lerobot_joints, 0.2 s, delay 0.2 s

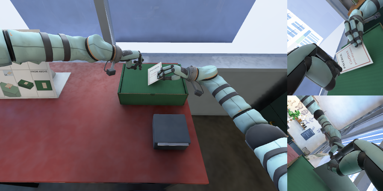R joints 55 34 -27 64 -61 81 64, 586 -70 924, 6 86 -50, -6 51 86, 0, tips 12 36 104, 16 44 104, 3 44 104. L joints 108 51 -104 85 -30 15 125, 625 17 944, 17 -33 -93, -45 81 -37, 0, tips 18 -37 68, 15 -40 105, 5 -37 62. Torso joints 184. Base. Head 0 39. Camera 184 0 1296, 63 0 -77, 0 -100 0
{"right_j1.pos": 55.1, "right_j2.pos": 34.1, "right_j3.pos": -26.6, "right_j4.pos": 64.1, "right_j5.pos": -61.3, "right_j6.pos": 80.6, "right_j7.pos": 64.1, "right_grip.pos": 0, "right_thumb_x.pos": 12.2, "right_thumb_y.pos": 36.1, "right_thumb_z.pos": 103.5, "right_index_x.pos": 15.8, "right_index_y.pos": 44.0, "right_index_z.pos": 104.4, "right_middle_x.pos": 3.4, "right_middle_y.pos": 43.9, "right_middle_z.pos": 104.5, "left_j1.pos": 108.0, "left_j2.pos": 51.0, "left_j3.pos": -103.6, "left_j4.pos": 85.1, "left_j5.pos": -30.3, "left_j6.pos": 15.1, "left_j7.pos": 125.4, "left_grip.pos": 0, "left_thumb_x.pos": 17.8, "left_thumb_y.pos": -37.4, "left_thumb_z.pos": 67.6, "left_index_x.pos": 14.5, "left_index_y.pos": -40.4, "left_index_z.pos": 104.7, "left_middle_x.pos": 4.9, "left_middle_y.pos": -36.8, "left_middle_z.pos": 62.2, "t1.pos": 184.1, "forward.pos": 0.0, "left.pos": 0.0, "turn_left.pos": 0.0, "pan.pos": 0.0, "tilt.pos": 39.0}

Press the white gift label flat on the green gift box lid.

{"right_j1.pos": 55.2, "right_j2.pos": 34.3, "right_j3.pos": -26.5, "right_j4.pos": 64.1, "right_j5.pos": -61.2, "right_j6.pos": 80.8, "right_j7.pos": 64.1, "right_grip.pos": 0, "right_thumb_x.pos": 12.7, "right_thumb_y.pos": 50.1, "right_thumb_z.pos": 97.6, "right_index_x.pos": 16.7, "right_index_y.pos": 33.4, "right_index_z.pos": 100.0, "right_middle_x.pos": 4.2, "right_middle_y.pos": 38.2, "right_middle_z.pos": 101.3, "left_j1.pos": 109.4, "left_j2.pos": 48.7, "left_j3.pos": -106.5, "left_j4.pos": 88.1, "left_j5.pos": -28.8, "left_j6.pos": 8.8, "left_j7.pos": 128.8, "left_grip.pos": 0, "left_thumb_x.pos": 18.5, "left_thumb_y.pos": -38.0, "left_thumb_z.pos": 67.9, "left_index_x.pos": 14.8, "left_index_y.pos": -40.5, "left_index_z.pos": 104.5, "left_middle_x.pos": 4.8, "left_middle_y.pos": -36.2, "left_middle_z.pos": 62.7, "t1.pos": 184.1, "forward.pos": 0.0, "left.pos": 0.1, "turn_left.pos": 0.0, "pan.pos": 0.0, "tilt.pos": 38.9}
